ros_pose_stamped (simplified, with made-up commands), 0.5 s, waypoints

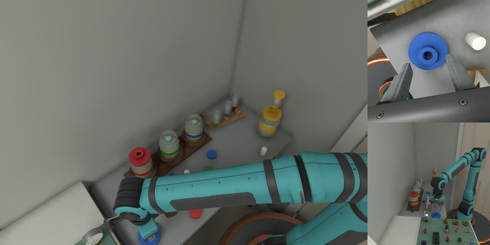R 450 295 848, 0 -1 -100, 96 -26 0, 54. Camera 194 389 1595, 46 -50 -73, -75 -67 -2
pose: {position: {x: 0.4499, y: 0.2952, z: 0.8484}, orientation: {x: 0.795, y: 0.607, z: -0.002, w: 0.004}}
gripper: {position: 0.0537}

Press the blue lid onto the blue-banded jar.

pose: {position: {x: 0.4483, y: 0.2962, z: 0.8380}, orientation: {x: 0.794, y: 0.607, z: -0.002, w: 0.002}}
